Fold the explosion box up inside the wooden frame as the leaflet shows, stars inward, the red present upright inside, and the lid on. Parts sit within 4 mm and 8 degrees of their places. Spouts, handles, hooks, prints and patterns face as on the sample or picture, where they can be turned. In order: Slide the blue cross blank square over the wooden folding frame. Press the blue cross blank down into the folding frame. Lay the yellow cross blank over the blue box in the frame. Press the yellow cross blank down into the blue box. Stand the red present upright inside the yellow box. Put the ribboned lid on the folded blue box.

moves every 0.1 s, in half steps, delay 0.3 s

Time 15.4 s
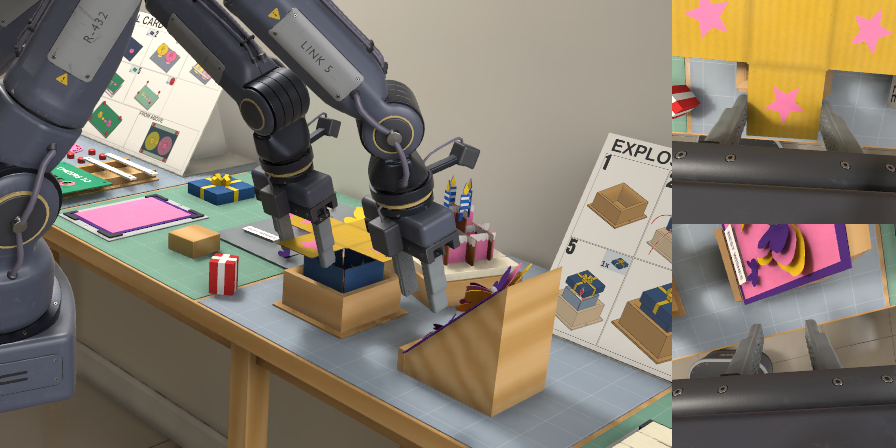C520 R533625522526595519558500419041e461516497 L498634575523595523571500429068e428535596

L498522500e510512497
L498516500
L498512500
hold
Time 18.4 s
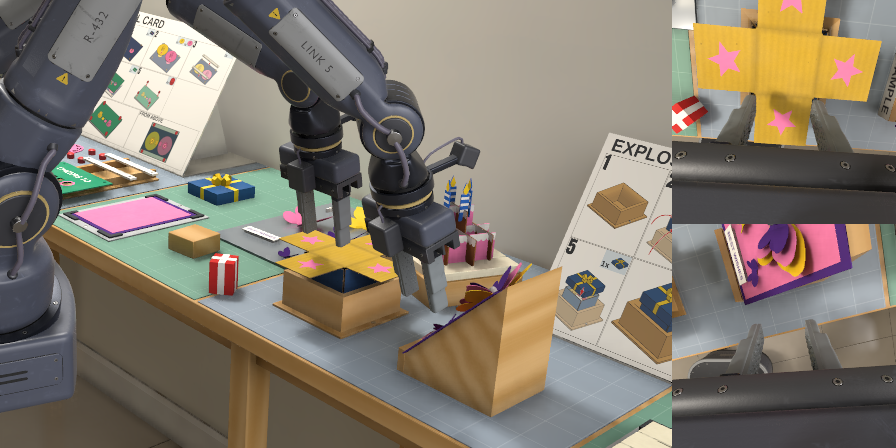C520 R533625522526595519558500419041e461516497 L506629583510599511571500429041e433544605

L507534511493500505500
L500534502
L496528500
L496524500
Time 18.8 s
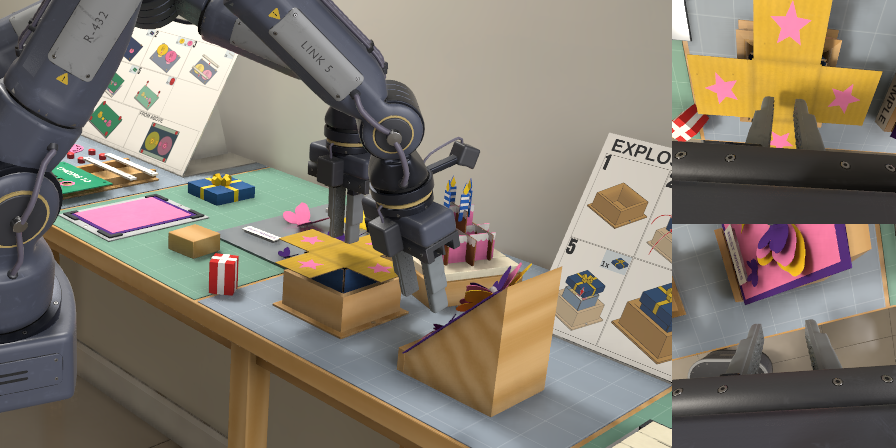C520 R533625522526595519558500419041e461516497 L510632588501600501571500429020e437552607

R498498502 L498524500
L498536500
L498552500e511532505
L496566502
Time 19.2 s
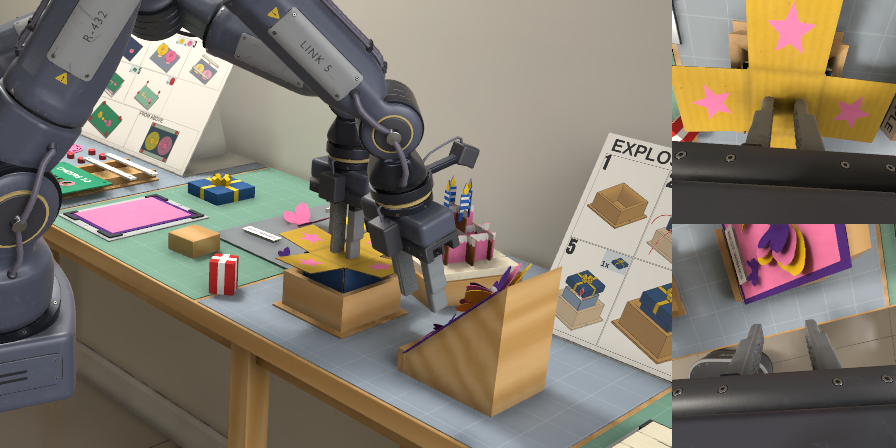C520 R532624522526595519558500419041e461516497 L511638588501600500571500429020e438555607

L498556502
L496542500
L496538500
L496536500
